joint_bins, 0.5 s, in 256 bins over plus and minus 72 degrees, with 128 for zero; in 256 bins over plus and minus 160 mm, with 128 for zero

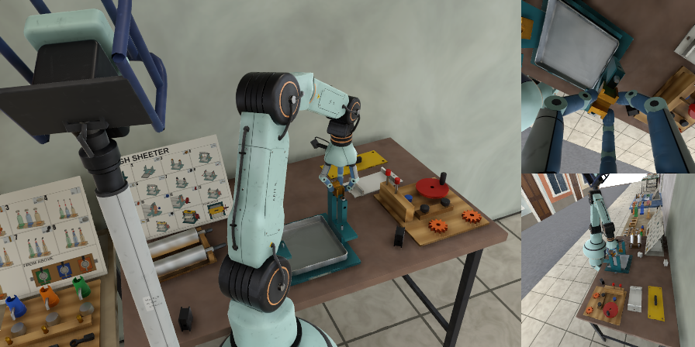R joints 51 15 103 9 58 33, 285 -347 218, -1 3 -100, 3 -100 -3, 26, tips 0 -26 147, 16 10 144, -16 10 145. Torso joints 251. Base. Camera -629 100 978, 80 -18 -57, -29 -95 -10

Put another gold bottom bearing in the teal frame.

128 135 133 131 117 126 21 128 128 128 128 128 128 128 128 128 128 128 128 128
